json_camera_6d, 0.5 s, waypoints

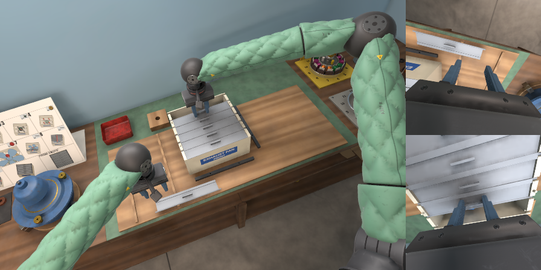R -7 -94 981, 11 57 81, -93 34 -11, 39. L -153 182 791, 11 57 81, -93 34 -11, 54. Base. Camera 879, -11 -58 -81
{"right": {"position": [-0.007, -0.094, 0.981], "rotation": [0.339, 0.746, -0.573, -0.934, 0.340, -0.110], "gripper": 0.039}, "left": {"position": [-0.153, 0.182, 0.791], "rotation": [0.340, 0.745, -0.573, -0.933, 0.341, -0.110], "gripper": 0.054}, "base": [0.000, 0.000, 0.000]}

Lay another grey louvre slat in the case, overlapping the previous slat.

{"right": {"position": [-0.007, -0.094, 0.981], "rotation": [0.329, 0.751, -0.573, -0.937, 0.336, -0.097], "gripper": 0.058}, "left": {"position": [-0.152, 0.182, 0.791], "rotation": [0.347, 0.743, -0.573, -0.931, 0.348, -0.113], "gripper": 0.054}, "base": [0.000, 0.000, 0.000]}
